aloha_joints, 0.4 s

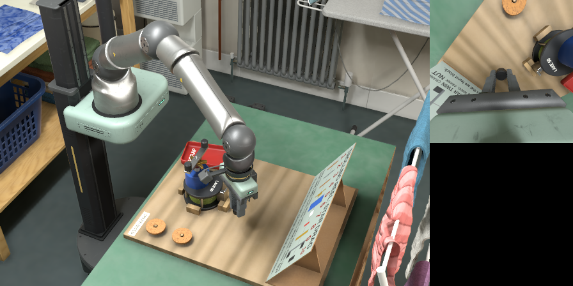R joints 28 49 -4 63 4 69 -85, 612 -327 101, 0 0 -100, -80 60 0, 24. Torso joints 528. Camera 992 -1269 1190, -32 69 -65, 91 42 -1
[0.483, 0.852, -0.073, 1.092, 0.062, 1.202, -1.478, 0.21, 0.528]

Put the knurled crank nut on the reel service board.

[0.445, 0.963, -0.152, 1.023, 0.136, 1.165, -1.085, 0.00, 0.528]
